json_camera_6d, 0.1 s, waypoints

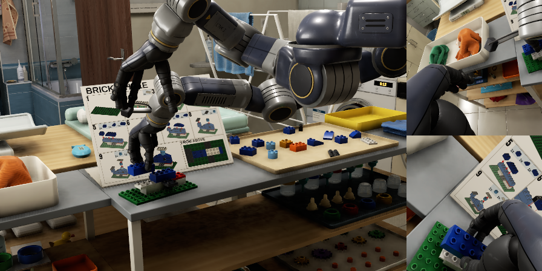R -156 75 1330, 3 97 25, -62 -18 77, 26, tips 15 27 124, 24 67 125, 6 67 125, -10 43 56, -22 42 51. L -108 -62 1034, 3 97 25, 82 12 -56, 96, tips 15 12 123, 21 -106 124, 4 -106 125, -13 -107 122, -28 -104 102. Base. Camera 487, -3 -97 -25
{"right": {"position": [-0.156, 0.075, 1.330], "rotation": [-0.785, 0.176, -0.594, -0.619, -0.176, 0.766], "gripper": 0.026, "thumb": [0.015, 0.027, 0.124], "index": [0.024, 0.067, 0.125], "middle": [0.006, 0.067, 0.125], "ring": [-0.010, 0.043, 0.056], "little": [-0.022, 0.042, 0.051]}, "left": {"position": [-0.108, -0.062, 1.034], "rotation": [0.574, -0.220, 0.788, 0.818, 0.119, -0.563], "gripper": 0.096, "thumb": [0.015, 0.012, 0.123], "index": [0.021, -0.106, 0.124], "middle": [0.004, -0.106, 0.125], "ring": [-0.013, -0.107, 0.122], "little": [-0.028, -0.104, 0.102]}, "base": [0.000, 0.000, 0.000]}

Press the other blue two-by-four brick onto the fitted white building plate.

{"right": {"position": [-0.158, 0.080, 1.328], "rotation": [-0.785, 0.172, -0.596, -0.620, -0.177, 0.765], "gripper": 0.011, "thumb": [0.018, 0.054, 0.115], "index": [0.022, 0.054, 0.121], "middle": [0.005, 0.054, 0.120], "ring": [-0.010, 0.044, 0.055], "little": [-0.021, 0.041, 0.052]}, "left": {"position": [-0.107, -0.062, 1.035], "rotation": [0.575, -0.219, 0.788, 0.818, 0.120, -0.563], "gripper": 0.096, "thumb": [0.015, 0.012, 0.123], "index": [0.021, -0.106, 0.124], "middle": [0.004, -0.106, 0.125], "ring": [-0.013, -0.107, 0.122], "little": [-0.028, -0.104, 0.102]}, "base": [0.000, 0.000, 0.000]}
